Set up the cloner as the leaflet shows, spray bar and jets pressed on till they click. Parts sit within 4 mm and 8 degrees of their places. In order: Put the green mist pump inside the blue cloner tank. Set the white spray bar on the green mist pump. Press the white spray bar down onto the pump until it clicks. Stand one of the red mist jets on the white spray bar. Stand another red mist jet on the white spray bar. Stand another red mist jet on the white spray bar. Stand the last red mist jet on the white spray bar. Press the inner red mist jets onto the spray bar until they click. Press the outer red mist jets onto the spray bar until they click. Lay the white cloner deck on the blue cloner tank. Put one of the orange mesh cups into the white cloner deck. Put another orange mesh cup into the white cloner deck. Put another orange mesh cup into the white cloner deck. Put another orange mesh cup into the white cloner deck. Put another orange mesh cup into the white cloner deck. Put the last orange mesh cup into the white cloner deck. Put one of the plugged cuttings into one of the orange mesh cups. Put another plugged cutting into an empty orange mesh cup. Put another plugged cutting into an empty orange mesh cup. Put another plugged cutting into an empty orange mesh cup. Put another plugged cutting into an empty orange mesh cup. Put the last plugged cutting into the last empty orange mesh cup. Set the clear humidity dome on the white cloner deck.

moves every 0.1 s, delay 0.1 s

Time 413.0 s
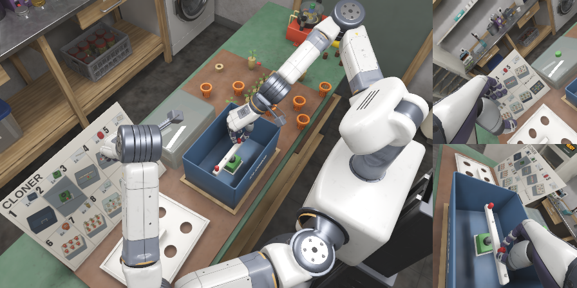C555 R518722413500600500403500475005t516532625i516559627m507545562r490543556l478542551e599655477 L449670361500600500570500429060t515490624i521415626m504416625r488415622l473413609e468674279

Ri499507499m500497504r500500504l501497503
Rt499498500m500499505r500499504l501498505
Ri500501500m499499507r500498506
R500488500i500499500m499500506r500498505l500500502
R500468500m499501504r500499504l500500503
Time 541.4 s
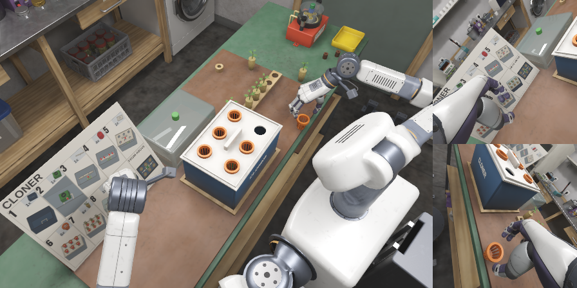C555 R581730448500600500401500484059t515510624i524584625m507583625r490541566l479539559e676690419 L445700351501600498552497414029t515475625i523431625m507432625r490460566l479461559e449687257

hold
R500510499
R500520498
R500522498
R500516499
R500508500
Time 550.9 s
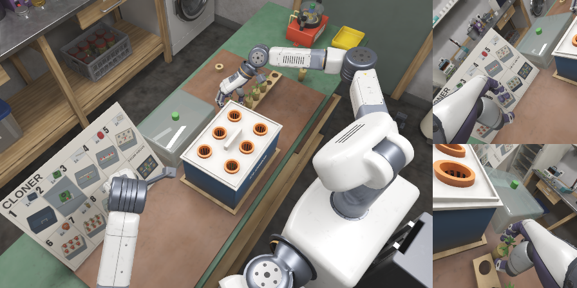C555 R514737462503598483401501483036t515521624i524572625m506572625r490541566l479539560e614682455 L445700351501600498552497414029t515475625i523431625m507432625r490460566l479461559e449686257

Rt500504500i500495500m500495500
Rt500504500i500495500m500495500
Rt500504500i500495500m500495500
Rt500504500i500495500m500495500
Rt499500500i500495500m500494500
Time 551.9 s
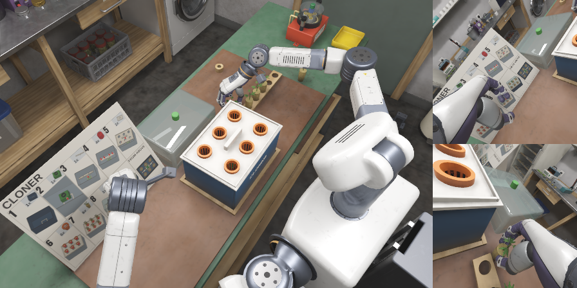C555 R514736462504598483401501484023t515526624i523564625m506564625r490540563l479539557e614681455 L445700351501600498552497414029t515475625i523431625m507432625r490460566l479461559e449687257

R499457500r500500497e500480499
R499446500i500497499
R500441500500499500500r500501498l500501499
R500440500
R499440499500499500500e494477497
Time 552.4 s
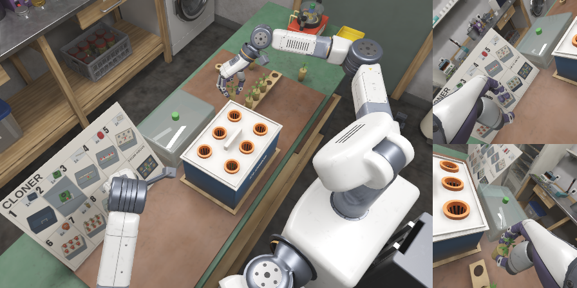C555 R514714462503598483401500483022t515527624i524563625m506564625r490541560l479540555e614674455 L445700351501600498552497414029t515475625i523431625m507432625r490460566l479461559e449686257

R498440497500499500500e492475496
R496442490e491474495
R494445480500498500500e489476495
R490456469e488479495
R486468457500498500500e488482495
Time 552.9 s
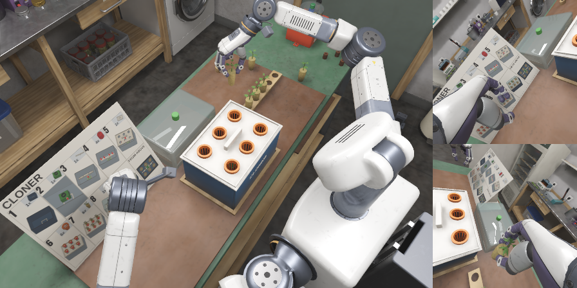C555 R511684455503599483402500481021t515527624i524563625m506563625r490541560l479540554e609660452 L445700351501600498552497414029t515475625i523431625m507432625r490460566l479461559e449686257

R482482449500498500500e487486496
R481493444499498500500e487488496
R481503444e487491497
R481509444499499500500e485493497
R481511445500498500500e482492496
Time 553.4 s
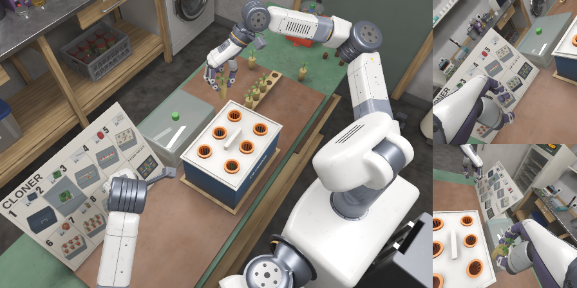C555 R502681429504598483402500478021t515527624i524563625m506563625r490541560l479540554e602654451 L445700351501600498552497414029t515475625i523431625m507432625r490460566l479461559e449686257

R482512445e479491495
R481513444500498500500e477489493
R481513444
R483515449
R486520457500499501500
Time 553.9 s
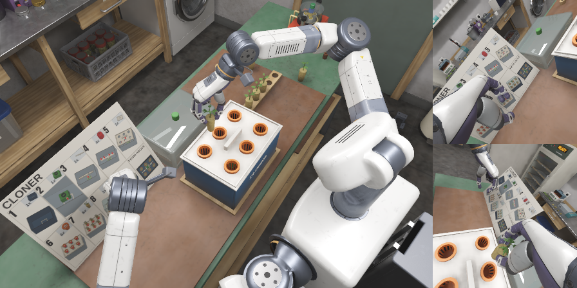C555 R493687403505599483403501476021t515527624i524563625m506563625r490541560l479540554e590650447 L445700351501600498552497414029t515475625i523431625m507432625r490460566l479461559e449687257

R491519470
R496512486499499500500
R499503497
hold
hold
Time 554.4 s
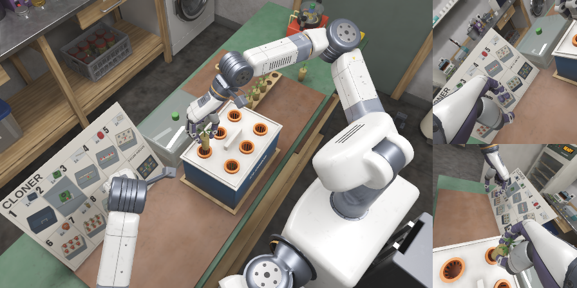C555 R491693395505598483403500475021t515527624i524563625m506563625r490541560l479540554e586650446 L445700351501600498552497414029t515475625i523431625m507432625r490460566l479461559e449687257

R498509500
R496519499e497504501
R497528499
R499529499
R500526500
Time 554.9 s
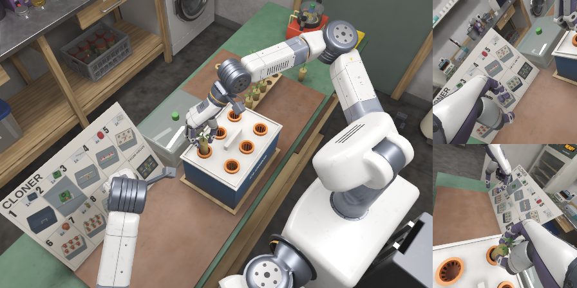C555 R490702395505598483403500475021t515527624i524563625m506563625r490541560l479540554e584653447 L445700351501600498552497414029t515475625i523431625m507432625r490460566l479461559e449687257

R500519501
R500511500
hold
hold
hold
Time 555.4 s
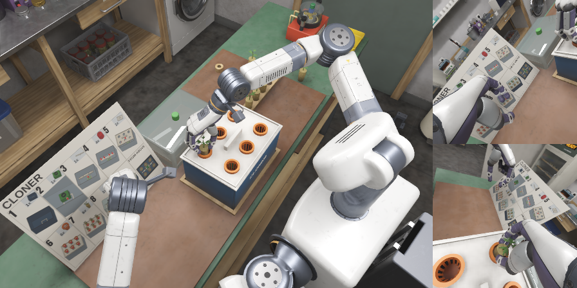C555 R490706395504598483403500475021t516527624i524563625m506562624r490541560l479540554e584655448 L445700351501600498552497414029t515475625i523431625m507432625r490460566l479461559e449687257

Rt500502500i500499500m500499500
Rt500499500i500500501m500500501
Rt500498500i500502500m500502500
Rt500496500i500504500m500505501
Rt500490500i500513500m500514501r500500502l500500501
Rt500490500i500512500m500517501r500499503l500500502
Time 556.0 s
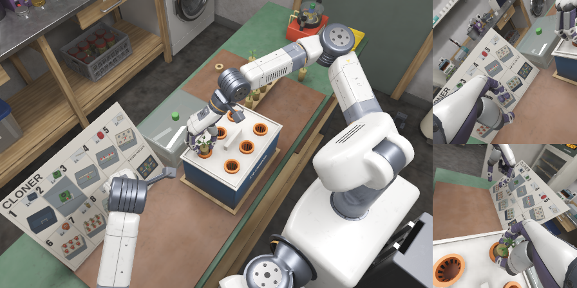C555 R490706395504598483403500475025t515524624i524565625m506563624r490541560l479540554e584655448 L445700351501600498552497414029t515475625i523431625m507432625r490460566l479461559e449687257

Rt500494500m500517501r500499504
Rt500499501m500510501r500499503l500500502
Rm500500501
Rt500501500m500496500r500500502l500500502
R501490500
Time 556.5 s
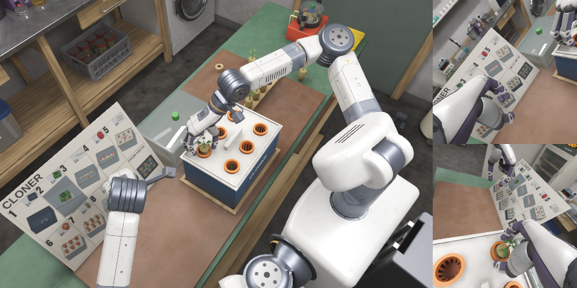C555 R490707395505598483403500475048t515516625i524577626m506582625r490540564l478540557e584655448 L445700351501600498552497414029t515475625i523431625m507432625r490460566l479461559e449687257

R500473500m500498500e503487496
R500457501l500499501e504482494
R501449502e505480493
R507458513500501500500
R517479530500503500500
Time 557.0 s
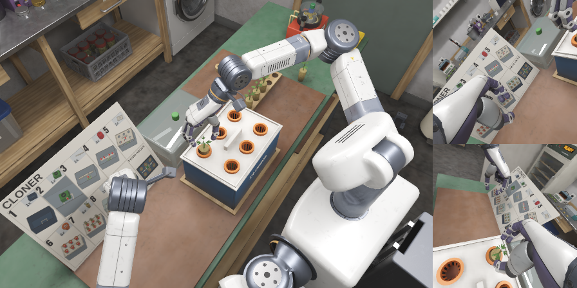C555 R490690396505598483403500475046t515517624i524577626m506578625r490540566l478539559e587648446 L445700351501600498552497414029t515475625i523431625m507432625r490460566l479461559e449686257

R526499545500505500500l501500500
R530509552500505500500e542516513
R530513551500505500500e541515510
R529513550500505500500
R528513549500505500500
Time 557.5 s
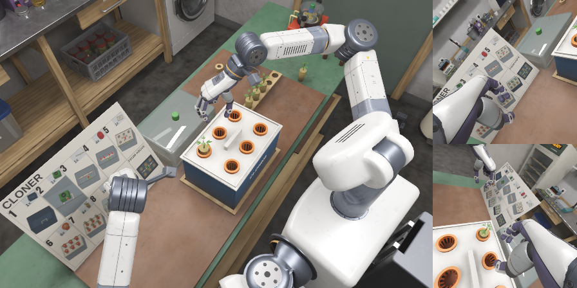C555 R503691417503598483402500482046t515517624i524577626m506578625r490540566l479539559e606655451 L445700351501600498552497414029t515475625i523431625m507432625r490460566l479461559e449687257

R528513550500505499500
R528513550500505499500e533516502
R529513550501505500500e532514500
R529513550501505500500e530514499
R529513550501505500500e527514498
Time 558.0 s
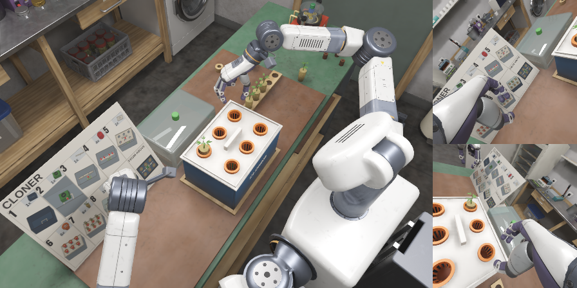C555 R517697441501598483400500491046t515517624i524577626m506578625r490540566l479539559e622664452 L445700351501600498552497414029t515475625i523431625m507432625r490460566l479461559e449686256

R529513550500505500500
R528512550500505500500
R528513550500505499500
R528513550500505499500
R529513550500505500500e513507497
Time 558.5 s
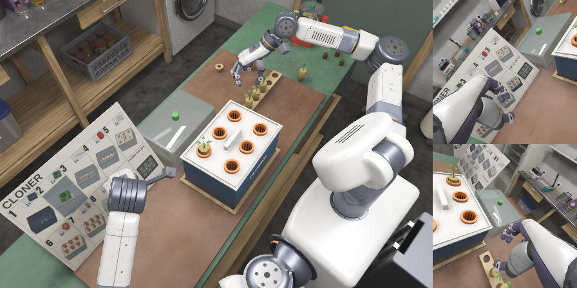C555 R531703465500598482400500499046t515517624i524577626m506578625r490540566l479539559e631670451 L445700351501600498552497414029t515475625i523431625m507432625r490460566l479461559e449687257

R529513550500506500500
R529514550501505500500
R528515548501505500500
R523524541501504500500
R515538527
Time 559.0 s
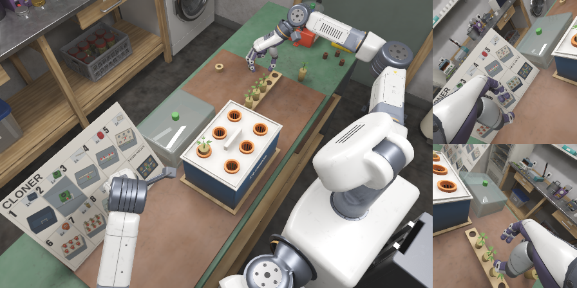C555 R545710489498598482400500508046t515517624i524577626m506578625r490540566l479539559e634674450 L445700351501600498552497414029t515475625i523431625m507432625r490460566l479461559e449687257

R507539512500501499500e500509501
R502525503e501504500
R500507500
hold
hold
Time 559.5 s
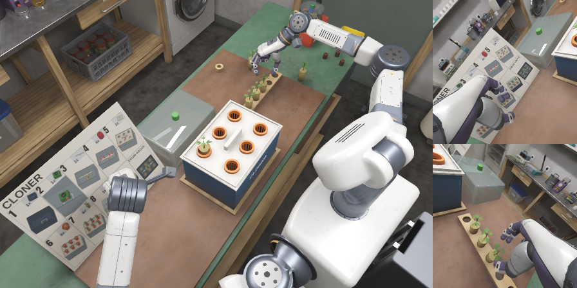C555 R548722494499598482400501509046t515517624i524577626m506578625r490540566l479539559e634677451 L445700351501600498552497414029t515475625i523431625m507432625r490460566l479461559e449686256

R499518500
R499535499
R500541498
R500530499
R500517499
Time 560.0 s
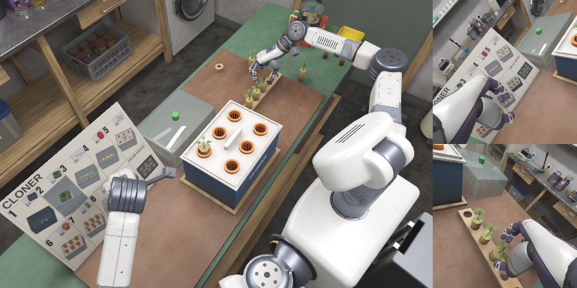C555 R547734493499598482400501509046t515517624i524577626m506578625r490540566l479539559e635681451 L445700351501600498552497414029t515475625i523431625m507432625r490460566l479461559e449686256

hold
hold
hold
Rt500505500i500495500m500495500
hold
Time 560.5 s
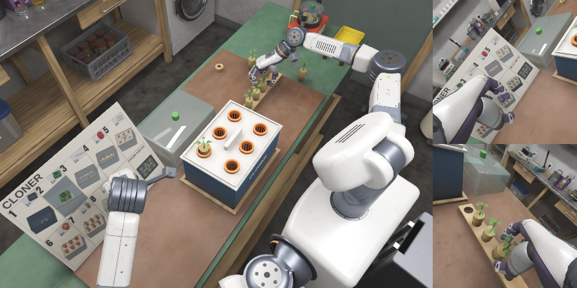C555 R547736493499598483400501509044t515518624i524576626m506576625r490540566l479539559e635681451 L445700351501600498552497414029t515475625i523431625m507432625r490460566l479461559e449686256

Ri500495500m500495500
Rt500504500i500495500m500495500
Ri500495500m500495500
Rt499504500i500494500m500495500
Rt499504500i500494500m500495500
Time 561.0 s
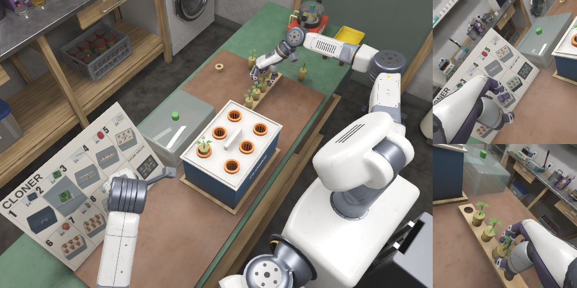C555 R547736493499598483400501509028t515524624i524567626m506568625r490540566l479539559e635681451 L445700351501600498552497414029t515475625i523431625m507432625r490460566l479461559e449686256

Rt500504500i500494500m500495500
Rt500499500i500499500m500495500
Rt501503499i500498499m500499499
Rt501507499i499497499m500499499r500501498l500500498
Rr500500497
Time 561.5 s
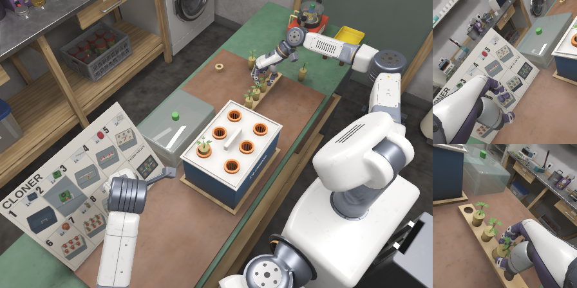C555 R547736493499598483400501509025t515524624i524564625m506565625r490540566l479539559e635681451 L445700351501600498552497414029t515475625i523431625m507432625r490460566l479461559e449686256

R500497500t500507499i499497499m500498499l500500497
R500483500i500496499r500500497
R500466500m500497499r500500497l500500498e501488499
R500451500500499500500l500501498e501483498
R500444500r499501498e498482499
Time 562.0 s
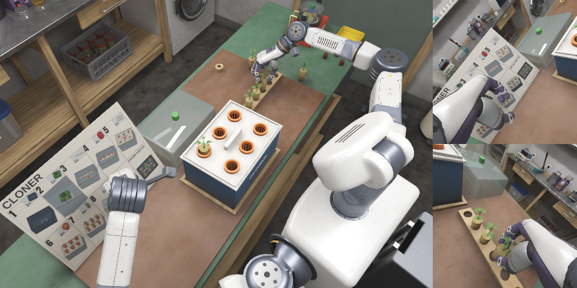C555 R547726493499598483400500509023t514526624i524563625m506564625r491540561l479540555e635678450 L445700351501600498552497414029t515475625i523431625m507432625r490460566l479461559e449687257

R499442500500498500500e496483499
R499442498500498500500e492482501
R496443491500497500500e492481500
R494446482500496500500
R490455470500496500500
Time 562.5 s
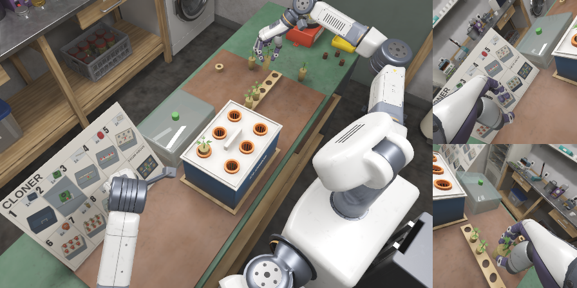C555 R546698490499598483400500505022t514526624i524563625m506564625r490541560l478540554e632669450 L445700351501600498552497414029t515475625i523431625m507432625r490460566l479461559e449687257

R487464459500496500500
R484475451500495500500
R484482447499495500500
R483489445499495500500e502493498
R482493444499496500500e501492498
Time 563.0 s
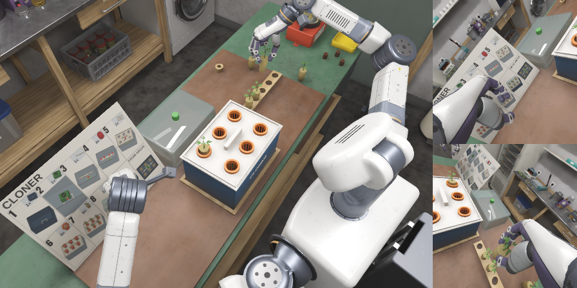C555 R539685467501599483400500497022t514527624i524563625m506564625r490541560l478540554e633665449 L445700351501600498552497414029t515475625i523431625m507432625r490460566l479461559e449687257

R482496444500496500500e498492499
R482498444500496500500e495493500
R482498444500496500500e493491500
R482498444499496500500
R482497443499495500500
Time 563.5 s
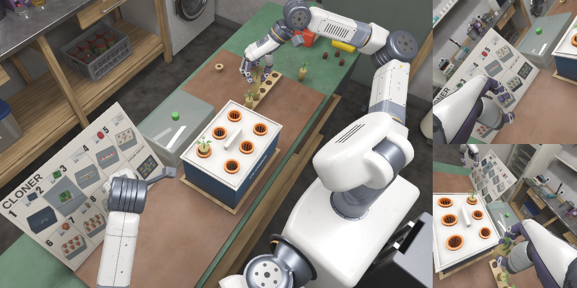C555 R530684440502599483400501491021t514527624i524563625m506564625r490541560l478540554e631661449 L445700351501600498552497414029t515475625i523431625m507432625r490460566l479461559e449687257

R482497444499495500500
R482497443500495500500
R482498444500496501500e477482499
R482497443499496501500e474479497
R482497444499496500500
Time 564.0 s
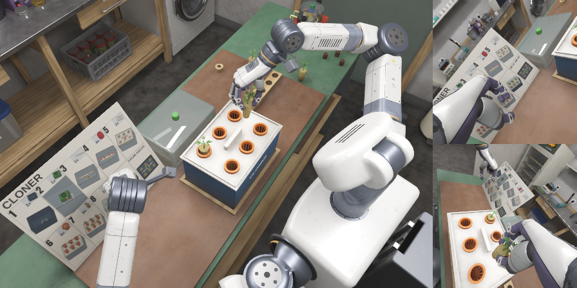C555 R521683412503599483401500483021t514527624i524563625m506564625r490541560l478540554e620653449 L445700351501600498552497414029t515475625i523431625m507432625r490460566l479461559e449686257

R482498444499496500500t502506499i499496499r500501499l500500499
R482498444500496500500
R482500444500496500500e463477490
R484506447500496500500e464478488
R489522464499497500500e474491494
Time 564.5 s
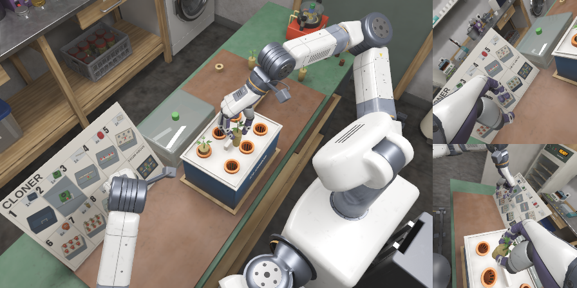C555 R512683385505599484403501476021t515527624i524563625m506564625r490542559l478540553e602643445 L445700351501600498552497414029t515475625i523431625m507432625r490460566l479461559e449687257

R495535483e486504501
R499529497
R501513501500500501500
hold
R500500499
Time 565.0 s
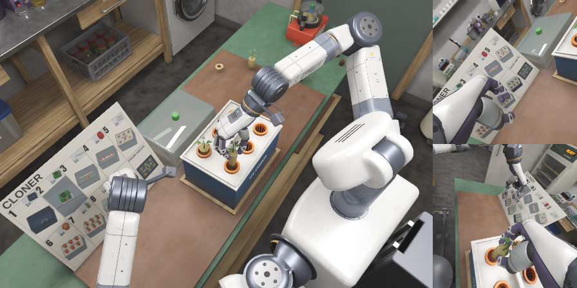C555 R511692381505598483403500475021t515527624i524563625m506564625r490542559l478540553e598644446 L445700351501600498552497414029t515475625i523431625m507432625r490460566l479461559e449687257

hold
R500505500
R500514499t500506499m500498500
R500523498
R500527498
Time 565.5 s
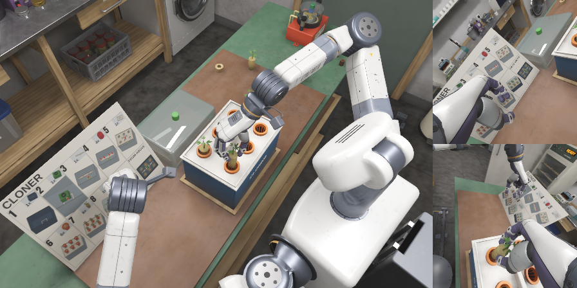C555 R511697381505598483403500475021t515527624i524563625m507564625r490542559l478540553e597645446 L445700351501600498552497414029t515475625i523431625m507432625r490460566l479461559e449687257

R500526499
R500522500
R500514500e498502501
Re499499500
R500501500
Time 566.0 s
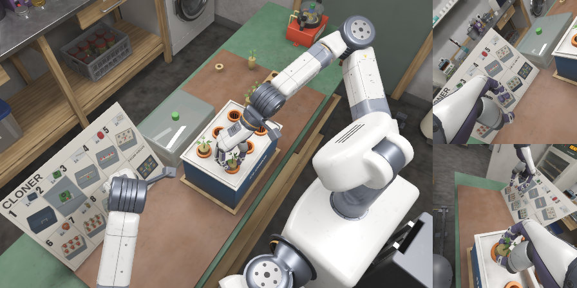C555 R511706380504598483403500475021t515527624i524562625m507564625r490542559l478540553e596648447 L445700351501600498552497414029t515475625i523431625m507432625r490460566l479461559e449687257

hold
hold
Rt501504499i500498500
Rt500501500i500499500m500499500
Rt500499500i500501500m500501500
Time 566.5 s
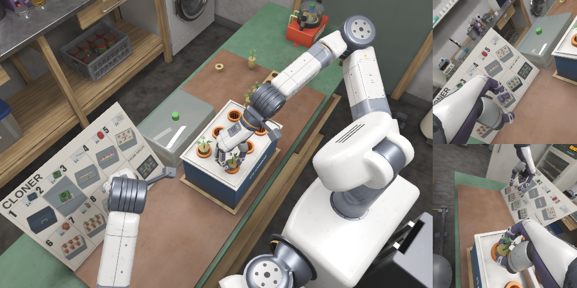C555 R511706380504598483403500475021t515527624i524563626m507564625r490542559l478540553e596648447 L445700351501600498552497414029t515475625i523431625m507432625r490460566l479461559e449686256

Rt500497500i500503500m500504500
Rt500495500i500505500m500506500
Rt500488500i500513500m500515500r500499503l501499502
Rt500492500m500516500r500499505l501498503
Rm499514500l501498503
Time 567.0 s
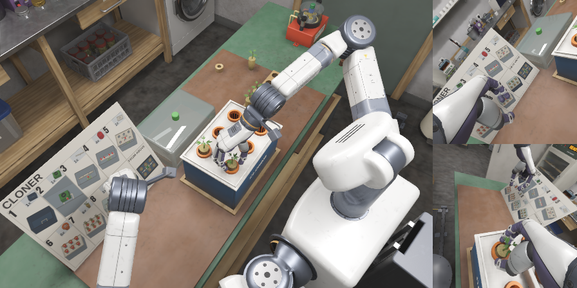C555 R511706380504599483403500475044t514517625i524575626m507577625r490541562l479539555e596648447 L445700351501600498552497414029t515475625i523431625m507432625r490460566l479461559e449686256

Rm500503500r500499503l500500502
Rm500497500r500500502l500500502
R500497500m500495500r500500502
R500482500l501500502
R500464500
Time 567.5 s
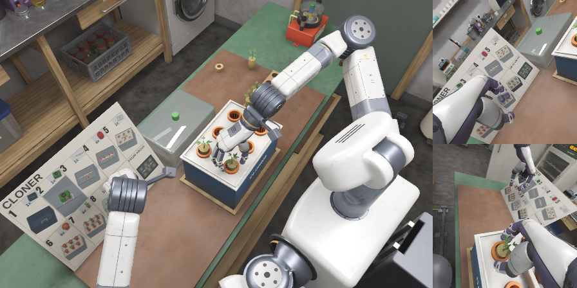C555 R511705380505598483403500475047t514516625i524577626m506578625r490540565l478538558e596648447 L445700351501600498552497414029t515475625i523431625m507432625r490460566l479461559e449686256

R500451502l500501501e510486494
R502451508500501500500e513487495
R507469526500502500500e523500502
R512492544500504500500e533515509
R516509556499505500500e539525512
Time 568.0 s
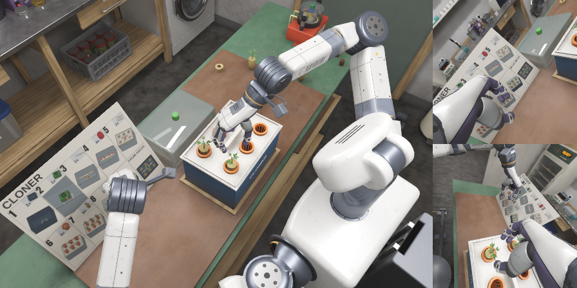C555 R513687389504599483403500478046t514516625i524577626m506578625r490540566l478539559e605646447 L445700351501600498552498414029t515475625i523431625m507432625r490460566l479461559e449687256

R517514559499506500500
R516515558500506499500
R515515557501506499500
R515515556501505500500
R516515557500505500500e529521500
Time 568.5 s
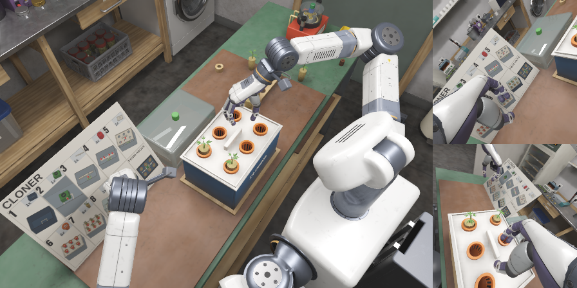C555 R521694417502598483401500487046t514516625i524577626m506578625r490540566l478539559e623659450 L445700351501600498552497414029t515475625i523431625m507432625r490460566l479461559e449686256

R516514557500505500500e526516498
R516514557501506500500
R515515557501506500500
R515515556501506500500
R515514556500505500500
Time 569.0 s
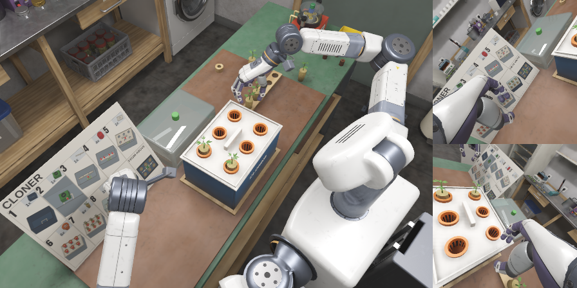C555 R528700442501598482400500495046t514516625i524577626m506578625r490540566l478539559e632666450 L445700351501600498552497414029t515475625i523431625m507432625r490460566l479461559e449687257

R516514557500506500500
R515514556500506499500e505505499
R515515556501506499500
R515515556501505500500
R514520553501505500500
